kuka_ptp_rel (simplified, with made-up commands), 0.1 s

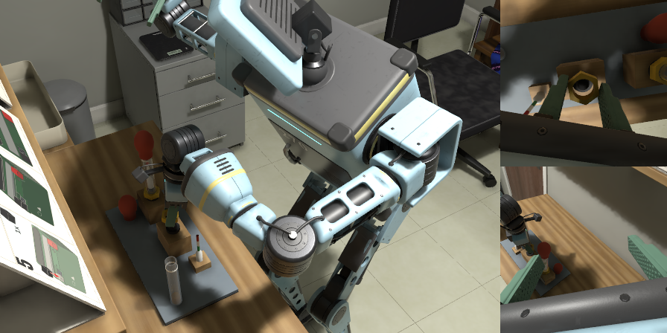R joints 32 85 70 122 -66 87 -10, 335 -385 481, 81 41 -42, 57 -70 42, 110. L joints 110 0 -75 94 -110 99 56, 460 -99 122, 18 -12 -98, -54 -84 0, 40. Torso joints 365. Base. Camera 936 715 1111, -49 -55 -67, -75 66 0

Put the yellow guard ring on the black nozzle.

L: PTP_REL {A1 0.11, A2 0.09, A3 -0.27, A4 -0.02, A5 0.10, A6 -0.29, A7 0.02}
L: GRIP(29.9)
